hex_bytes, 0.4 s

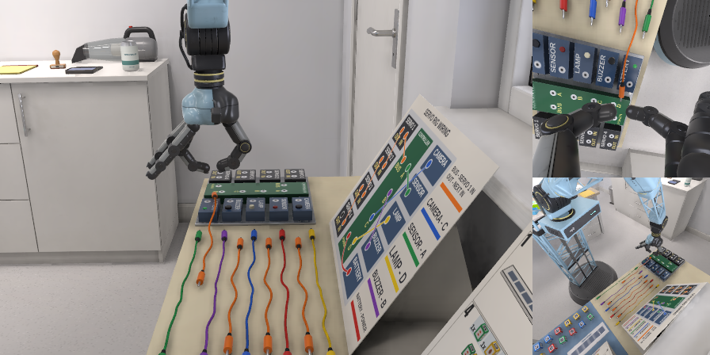R -117 377 1123, 0 100 -1, -99 -1 -16, 13, tips 0 -19 158, 30 124 158, 0 17 160, -30 125 157. Base. Camera 463, -1 33 94, 100 2 0

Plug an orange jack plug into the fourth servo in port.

89481C8778127FB807E9F800800800800800800800800800800800800800800800
